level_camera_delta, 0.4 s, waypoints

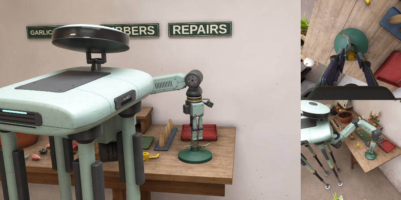R 168 614 1681, 0 100 0, -31 0 95, 35. Base. Camera 720, -1 26 97, 100 4 0

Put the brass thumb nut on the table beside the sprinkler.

R500500500500590500500 B499500500
